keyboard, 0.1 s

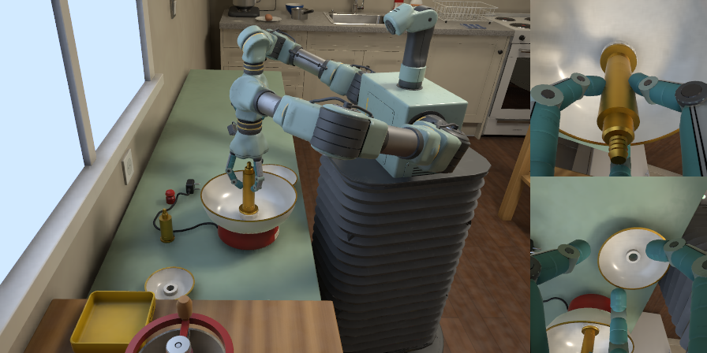R -23 531 1292, 1 100 0, 96 -1 -27, 59, tips 0 -38 146, 32 19 146, -33 19 146. L -26 575 964, 0 100 1, 48 -1 88, 25, tips 0 19 146, 15 -13 145, -20 -8 145. Base. Camera 733, 1 50 87, 100 -3 0

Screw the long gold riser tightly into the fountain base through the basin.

R> x1 L> e2 x15 index 1 2 0 middle 0 -1 0
